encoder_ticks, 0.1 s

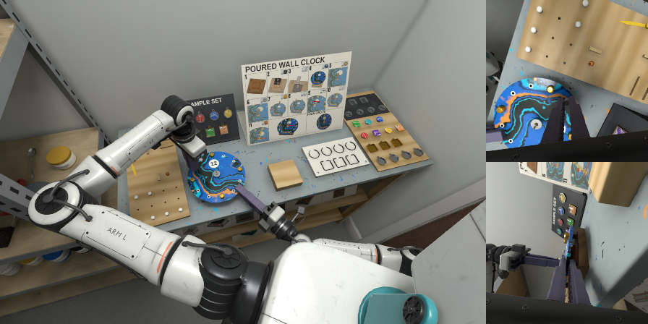R joints 48 0 -104 92 -55 -35 15, 336 309 42, 39 92 0, 0 0 -100, 6. L joints 49 94 -47 110 -87 91 -6, 345 484 72, 0 0 -100, 38 92 0, 11. Torso joints 347. Base. Camera 23 207 744, 51 16 -85, 36 -93 4
2595,2045,869,3097,1418,1651,2218,6,2604,3119,1509,3297,1060,3082,1982,11,347,0,0,2048

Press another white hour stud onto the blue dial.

2594,2045,868,3096,1416,1651,2218,0,2596,3120,1501,3298,1055,3065,1982,0,347,0,0,2048
